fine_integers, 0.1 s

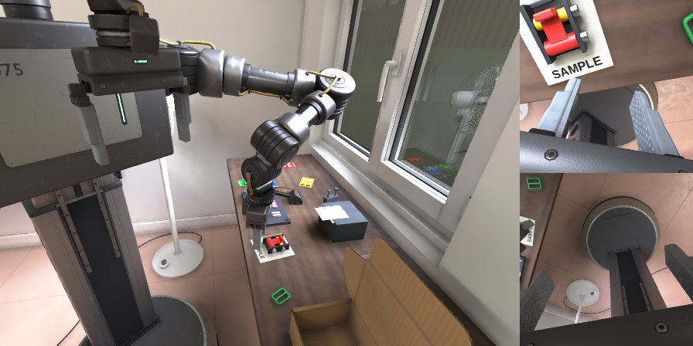R 315 34 429, 0 0 -100, 0 -100 0, 110. L 315 288 89, 0 0 -100, 48 -88 0, 50. Base. Camera 655 -116 555, -58 68 -45, 75 66 2
31538,3427,42850,31405,-6,-1,11000,31473,28819,8881,30437,7705,-4,4992,0,0,0

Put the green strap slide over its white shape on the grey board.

31535,3394,42857,31407,-6,0,11000,33729,27973,8365,29649,10328,-5,4943,1,0,-1
